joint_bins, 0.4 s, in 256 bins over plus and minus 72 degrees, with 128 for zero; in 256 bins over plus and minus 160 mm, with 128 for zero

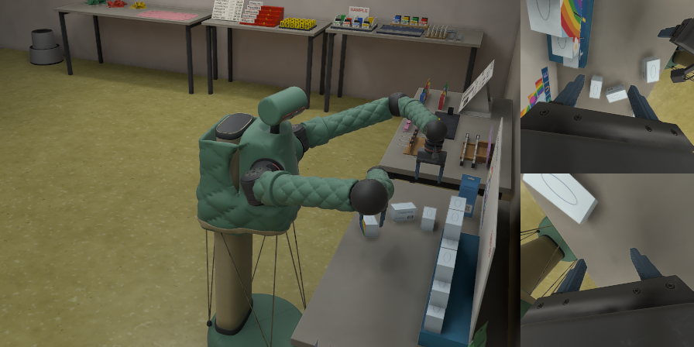R joints 113 31 -111 134 -82 71 22, 505 -20 134, 0 -1 -100, 97 -25 0, 79. L joints 107 37 -89 108 -74 96 -22, 702 77 326, 0 -1 -100, -100 7 -1, 79. Torso joints 603. Base. Camera 679 -1992 1334, -29 84 -46, 94 33 1

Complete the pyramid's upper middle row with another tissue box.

122 108 133 120 126 127 95 184 124 147 125 140 123 126 120 182 128 128 128 128
